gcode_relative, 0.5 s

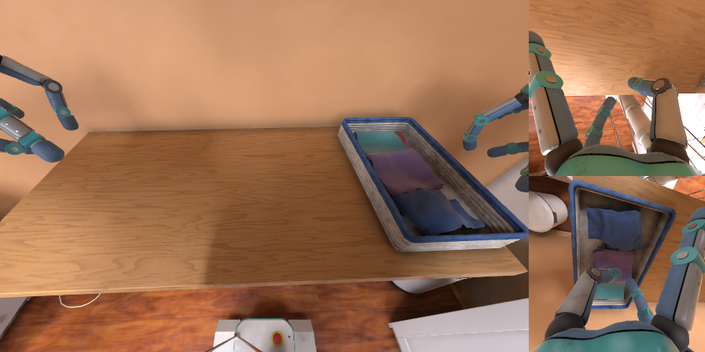R 383 -362 157, 2 15 -99, 50 85 14, 15, tips 0 0 119, 98 0 106, 0 28 123, -98 0 106. L 346 274 211, 11 -22 -97, 81 -55 21, 28, tips 0 29 123, 98 0 107, 0 -12 123, -99 0 106. Base. Head 0 48. Camera 155 0 353, 67 0 -74, 0 -100 0

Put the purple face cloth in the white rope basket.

T1 G91 G1 X-37.1 Y17.1 Z8.5 A-5.8 B0.7 C-11.7 S15.1
T2 G91 G1 X-0.3 Y0.1 Z-0.1 A0.0 B0.0 C0.0 S27.9
